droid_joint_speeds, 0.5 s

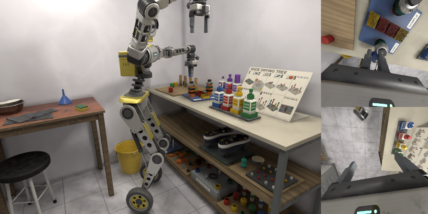R joints 155 31 -128 76 -41 107 68, 407 -225 1291, 0 0 -100, 57 82 0, 110. L joints 66 81 -61 126 -90 97 84, 331 328 974, 0 0 -100, 63 -77 0, 18. Torso joints 412. Base. Camera 425 -1384 1231, -20 93 -30, 98 19 -4

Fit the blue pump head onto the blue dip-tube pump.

[0.00, 0.00, 0.00, -0.01, 0.00, 0.01, 0.00, 0.00, 0.27, -0.93, -0.16, -0.49, -0.15, 0.24, 0.73, 1.00, -0.002, 0.000, 0.000, 0.000]
